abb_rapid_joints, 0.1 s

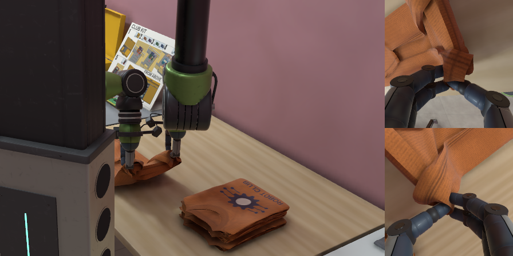R joints -20 -2 91 -2 -110 -6, 436 -94 107, 30 14 -94, 85 41 33, 0, tips 0 -7 142, 12 7 144, -12 7 144. L joints -44 -8 98 19 -96 70, 321 -1 107, 30 14 -94, -85 -40 -33, 0, tips 0 5 141, 12 -7 145, -12 -5 144. Torso joints 798. Base. Camera -877 -465 770, 89 22 -39, 26 -96 6
T_ROB_R: MoveAbsJ [-19.5,-1.6,90.8,-2.2,-109.6,-6.3], vmax, fine, tool0;
T_ROB_R: g_MoveTo 0.0;
T_ROB_R: Set_thumb [0.0,-6.7,141.7];
T_ROB_R: Set_index [11.5,7.4,144.2];
T_ROB_R: Set_middle [-11.5,6.7,144.1];
T_ROB_L: MoveAbsJ [-44.0,-8.5,97.7,19.3,-96.5,70.4], vmax, fine, tool0;
T_ROB_L: g_MoveTo 0.0;
T_ROB_L: Set_thumb [0.0,5.4,141.3];
T_ROB_L: Set_index [11.5,-7.4,144.6];
T_ROB_L: Set_middle [-11.5,-4.9,143.7];
Set_torso [797.7];
Set_base [0.0,0.0,0.0];

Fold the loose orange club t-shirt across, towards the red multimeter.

T_ROB_R: MoveAbsJ [-20.0,-2.7,94.1,-1.8,-109.0,-5.8], vmax, fine, tool0;
T_ROB_R: Set_thumb [0.0,15.6,127.9];
T_ROB_R: Set_index [11.5,-11.3,134.2];
T_ROB_R: Set_middle [-11.5,-12.3,134.1];
T_ROB_L: MoveAbsJ [-45.0,-9.3,100.9,16.4,-97.6,71.8], vmax, fine, tool0;
T_ROB_L: Set_thumb [0.0,-16.0,128.0];
T_ROB_L: Set_index [11.5,13.4,133.6];
T_ROB_L: Set_middle [-11.5,12.2,134.3];
